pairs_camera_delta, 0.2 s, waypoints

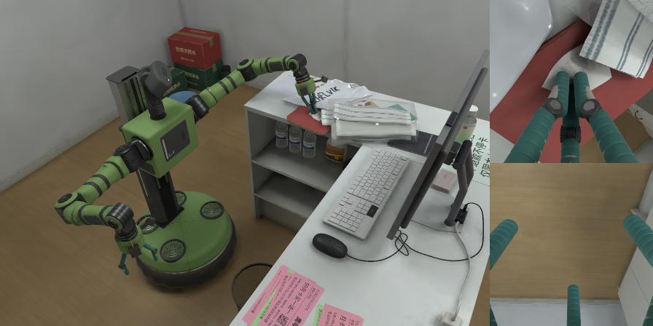R -357 331 1298, 8 75 66, 100 -5 -6, 102. L 312 -235 1722, 38 85 36, 64 4 -77, 7. Camera 1858, -7 -75 -66

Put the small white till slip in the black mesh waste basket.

R: position x=+1 y=+0 z=+0 grip=+1 | L: position x=-1 y=+1 z=+4 rotation rx=+0.5 ry=-0.3 rz=+0.2 grip=+1
